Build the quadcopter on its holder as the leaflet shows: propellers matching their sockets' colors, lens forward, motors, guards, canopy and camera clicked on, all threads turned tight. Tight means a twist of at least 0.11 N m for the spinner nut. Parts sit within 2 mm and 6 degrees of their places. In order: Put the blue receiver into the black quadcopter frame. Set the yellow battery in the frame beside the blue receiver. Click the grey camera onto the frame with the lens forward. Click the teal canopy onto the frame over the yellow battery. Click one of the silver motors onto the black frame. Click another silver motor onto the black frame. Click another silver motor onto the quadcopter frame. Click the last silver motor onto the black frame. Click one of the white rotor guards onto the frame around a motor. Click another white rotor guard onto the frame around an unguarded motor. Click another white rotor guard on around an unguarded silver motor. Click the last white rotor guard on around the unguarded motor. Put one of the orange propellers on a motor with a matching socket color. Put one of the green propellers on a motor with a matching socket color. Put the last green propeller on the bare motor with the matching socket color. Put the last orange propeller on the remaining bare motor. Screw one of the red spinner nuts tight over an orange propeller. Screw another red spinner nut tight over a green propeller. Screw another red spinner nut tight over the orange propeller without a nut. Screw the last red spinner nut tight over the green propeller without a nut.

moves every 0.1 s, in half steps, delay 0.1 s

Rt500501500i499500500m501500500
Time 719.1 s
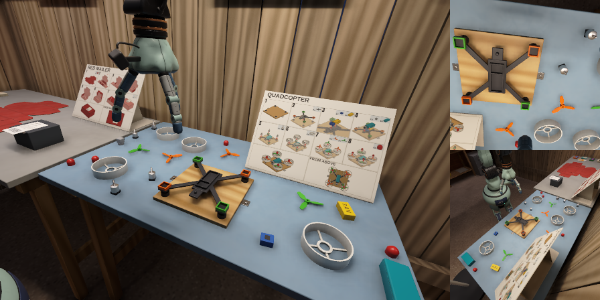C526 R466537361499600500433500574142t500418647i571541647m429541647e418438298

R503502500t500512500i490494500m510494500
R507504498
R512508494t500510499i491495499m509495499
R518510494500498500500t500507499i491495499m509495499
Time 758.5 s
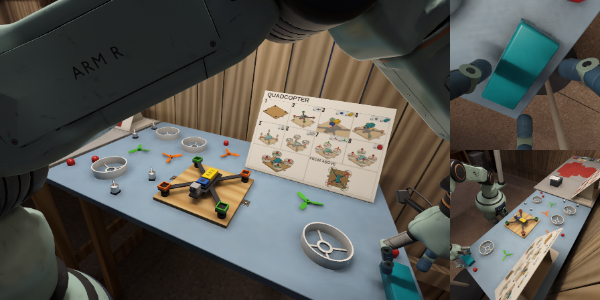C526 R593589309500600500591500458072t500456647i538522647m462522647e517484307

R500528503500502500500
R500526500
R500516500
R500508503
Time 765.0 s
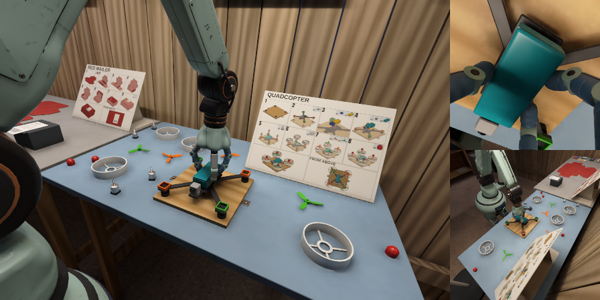C526 R496584380497600501591503458044t500460647i521516644m483516644e465453336

R500508500i500494500m501492499
R498506499
hold
hold
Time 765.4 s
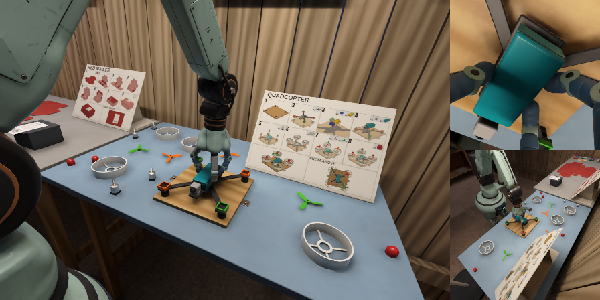C526 R496586380497600502591503459042t500461646i520516644m485516644e465454337

R500498500i500493499m500491498
R500494500497500500500
R500494503493498502500
R502496504491498505500
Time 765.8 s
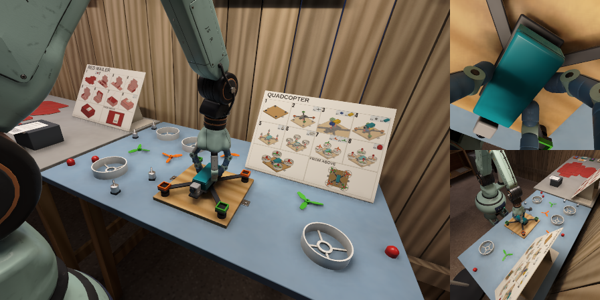C526 R496585380497600501591503458042t500461646i520516644m485515644e465454337

R502502504i501492499m499490499
R502504501
R500506500
R500510500
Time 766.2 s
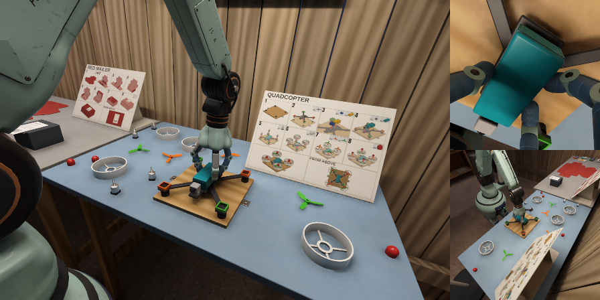C526 R496585381494600497591504459042t500460647i520516644m484515644e466455338

hold
hold
hold
R498506499t500520494i495487496m506486494
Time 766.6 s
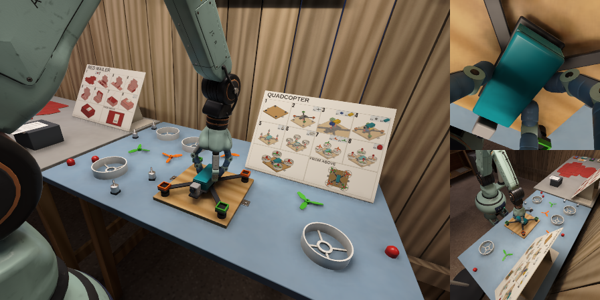C526 R496586381494600497591504459042t500460647i520516644m485515644e466456339

R498510499t500525492i489484493m511482491
R498514499i489484492
R498518499
R498520499i490485493m509482492
